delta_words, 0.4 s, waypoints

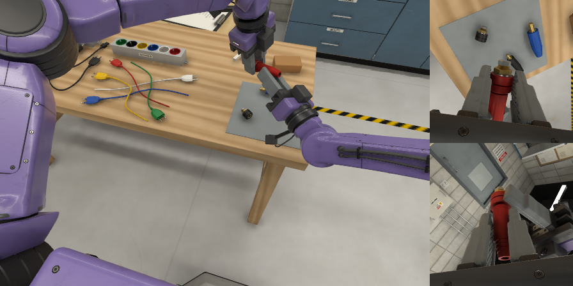R 127 369 467, -45 -17 88, -78 -41 -48, 20. L 99 364 505, 21 95 22, 69 -30 66, 27. Camera 575, 0 81 58, 100 0 0

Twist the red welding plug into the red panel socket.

R left 2 up 2 near 1 tipnear 17 cw 7 tipleft 21 close 20 L right 1 down 1 near 2 tipaway 0 close 27
